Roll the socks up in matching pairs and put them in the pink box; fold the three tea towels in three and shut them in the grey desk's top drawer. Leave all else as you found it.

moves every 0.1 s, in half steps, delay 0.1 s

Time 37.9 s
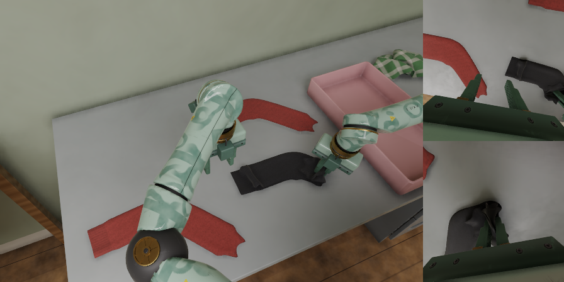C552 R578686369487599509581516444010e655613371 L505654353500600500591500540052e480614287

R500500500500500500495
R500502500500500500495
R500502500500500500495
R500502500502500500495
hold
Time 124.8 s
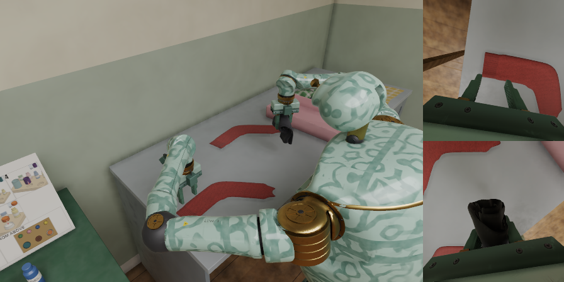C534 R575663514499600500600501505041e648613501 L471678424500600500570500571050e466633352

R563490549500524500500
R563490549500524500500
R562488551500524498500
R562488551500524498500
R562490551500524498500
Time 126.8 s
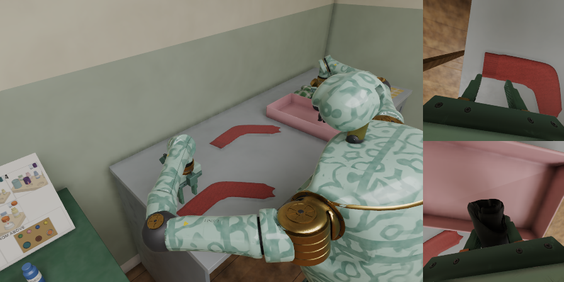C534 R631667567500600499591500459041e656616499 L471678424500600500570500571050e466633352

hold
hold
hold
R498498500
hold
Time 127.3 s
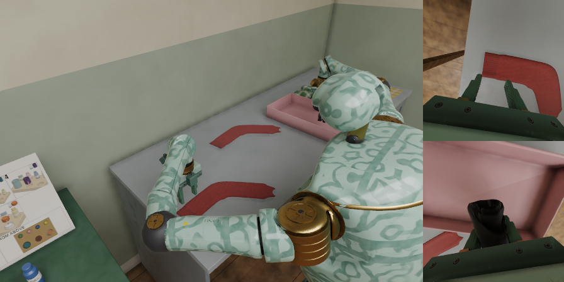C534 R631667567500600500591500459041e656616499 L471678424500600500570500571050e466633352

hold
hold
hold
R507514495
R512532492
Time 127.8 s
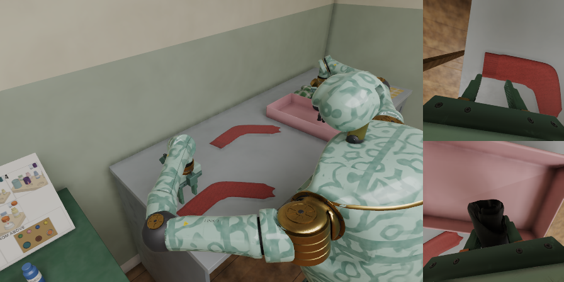C534 R631667567500600500591500459041e656616499 L471678424500600500570500571050e466633352

R516540491
R518538492
R521534488
R523530489
R523526489500500502500
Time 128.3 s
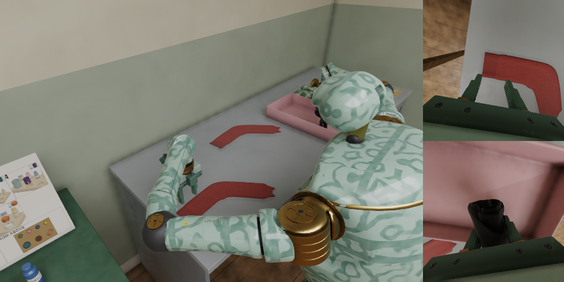C534 R635678565501600500591500459041e661620496 L471678424500600500570500571050e466633352

R524526487
R524526487
R525526487
R523526489
R523526489
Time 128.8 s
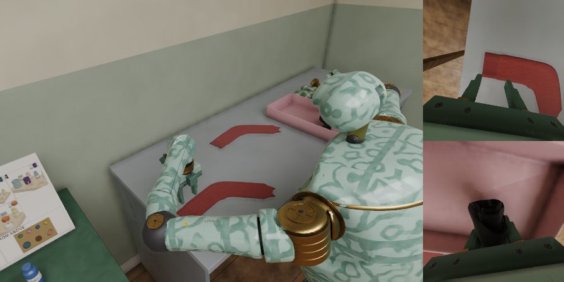C534 R641684562500600500591500459041e665621494 L471678424500600500570500571050e466633352

R523526489
R525526487
R525526487
R523526489
R518520492
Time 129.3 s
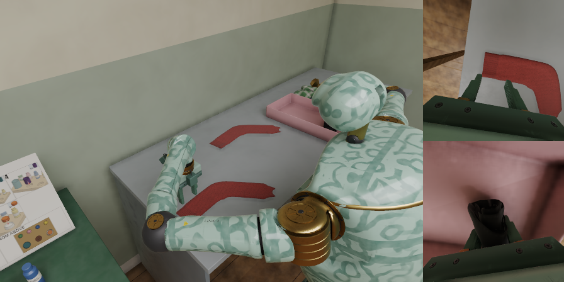C534 R647692559500600500591500459041e670623491 L471678423500600500570500571050e466633352

R512514492
R510512494
R509512496
hold
hold
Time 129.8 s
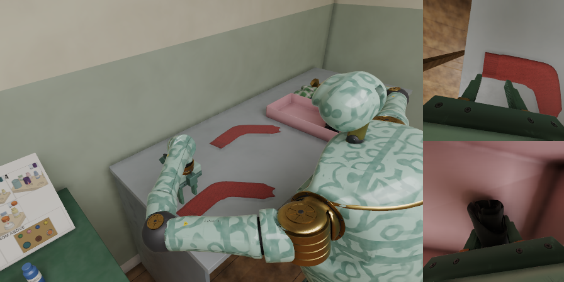C534 R650695558499600500591501459041e671623490 L471678423500600500570500571050e466633352

hold
R502504498500500498506
R502502498498500498513
R502500498
R500496498500500500513
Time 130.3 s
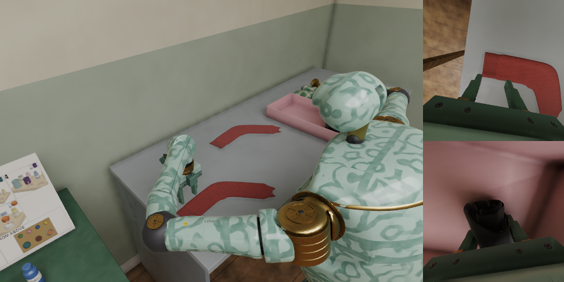C534 R650696558500600500591500459054e671623490 L472678424500600500570500571050e466633352

hold
R500498500500500500512
hold
R500498500500500500512
R500498498
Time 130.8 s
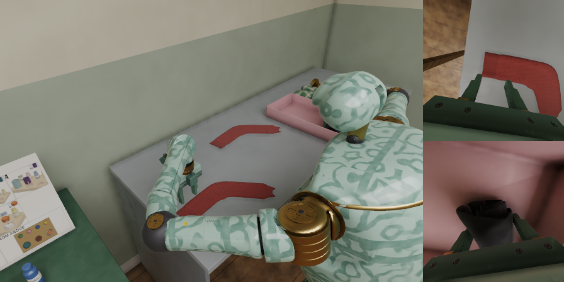C534 R650696558500600500591500459079e671623490 L471678424500600500570500571050e466633352

R500496498
R500482500
R498464500
R496454499
R496452499
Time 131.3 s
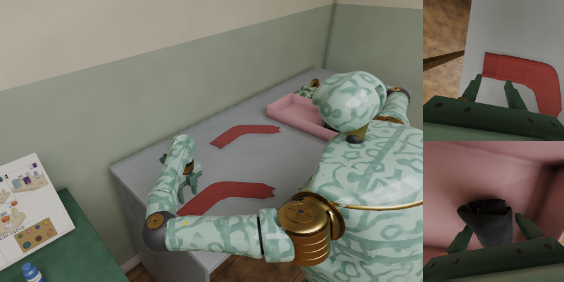C534 R650691558500600500591500459091e673622489 L471678424500600500570500571050e466633352

R494454501
R496458499
R498472500
hold
hold
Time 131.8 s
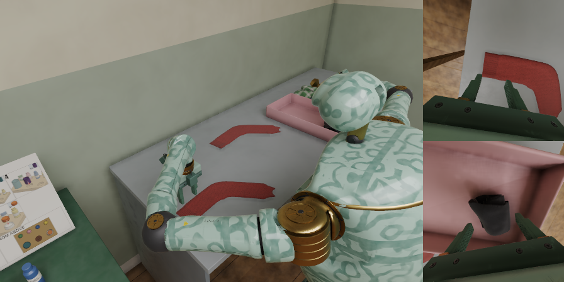C534 R649681558500600500591500459091e673621489 L471678423500600500570500571050e466633352

hold
R487470493 L500502498
R472442487 L500504498
R466428486 L500506498
R463434483500500500496 L502506500
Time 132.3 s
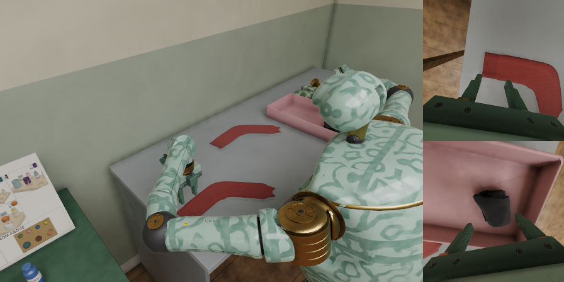C534 R645674556500600500591500459091e674621489 L471678423500600500570500571050e466633352

R450462466500498500500 L502506500
R435490444498496500493 L500506500
R428504430498494500500 L500506498
R426506428500494502495 L500504498
R426508428500494502500 L500504498
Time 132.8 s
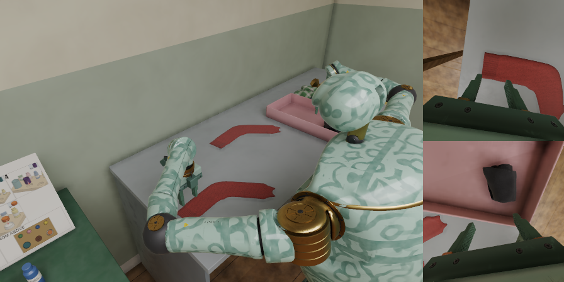C534 R629668543500600501593500462078e676620487 L472680423500600500570500571050e466634352

R426506428498492502496 L500506500
R426506428498492502500 L500506500
R426508428498494500495 L500506500
R426508428498494500500 L500506498
R424506427498492502496e473494520 L500506498
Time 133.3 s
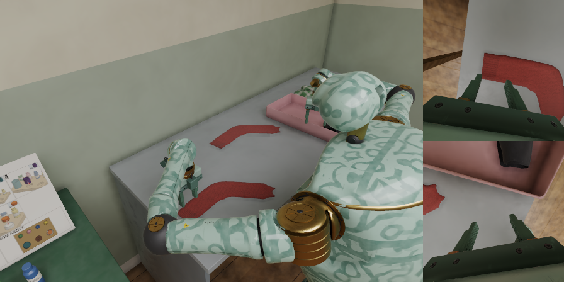C534 R612669526501600501594500467069e674620488 L472682424500600500570500571050e466635352

R426506428500492502500e472490522 L500506500
R426506428500492502495 L502506500
R426508430498494502500 L502508498
R426508428498494502500 L500506500
R429510424500494502500 L500506500
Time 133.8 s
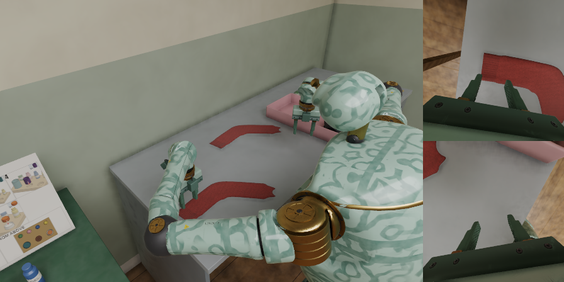C534 R593671508501600500596500473060e666619494 L472684424500600499570500571050e466636352

R430516420500494502497 L500506498500498500500
R431520418 L500506498
R432520419498496500500 L500508498
R432520419498496500500 L500508500500498500500
R432520419500496502496 L500506500
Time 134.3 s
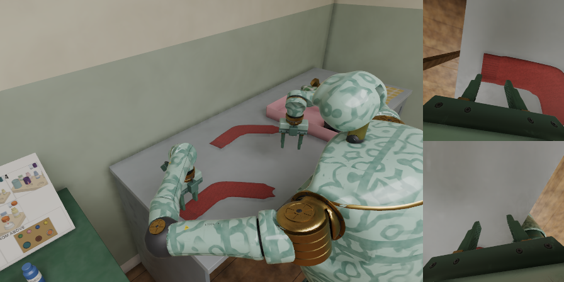C534 R575675488501600500597499477057e648619501 L472686423500600499570500572050e467637352

R432520419500496502500 L500506500502498500500
R432520419498494502500 L502506498
R431520418 L500506498500498500500
R431520418500496502497 L500506500500498500500
R432520419500496502500 L500508500
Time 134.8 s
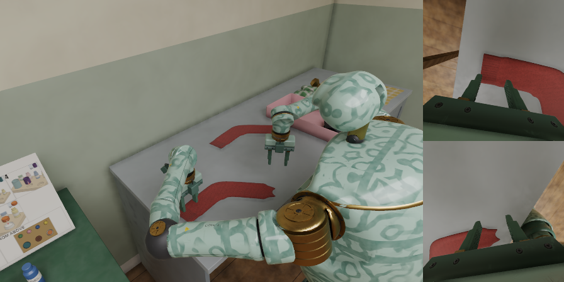C534 R556681465501600500598499481050e617624504 L471688424500600500568500573050e467639351

R434520421500496502500 L502508498500498500500
R445528434 L502510498
R456536449 L500514500
R464542459 L500516500
R467538464 L502514500
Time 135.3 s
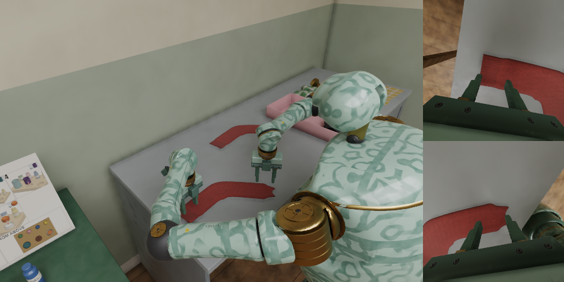C534 R543688450501600500598499483050e599629499 L471691424500600500567500574050e467640351

R479524477 L502508498
R492508490 L500502498
hold
hold
hold
R521512509500498500490 L493510496500500500490
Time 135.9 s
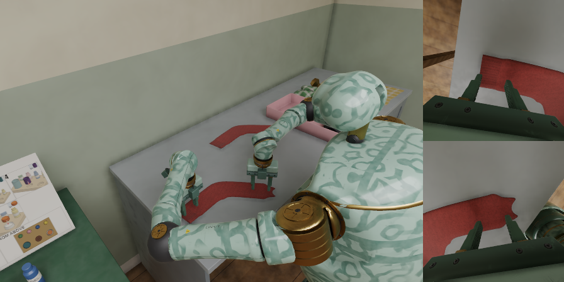C534 R539692446500600500598500483050e593633496 L471692423500600500568500574050e467641351

R538522515 L487520495
R532524512 L491522496
R513518505 L497518497
R502510500 L500510498
hold
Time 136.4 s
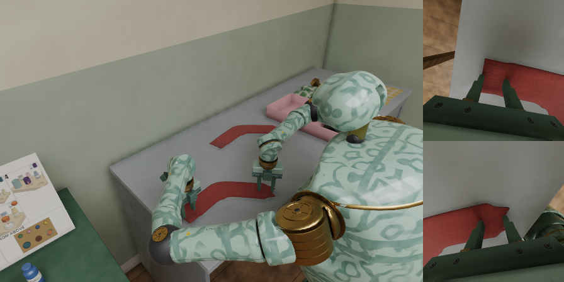C534 R545697449500600500599500483040e598635498 L470697423501600500568500574040e468644350

hold
hold
L500500500
R500502500 L500502500
R500504500 L500504500
R500504498 L500504498
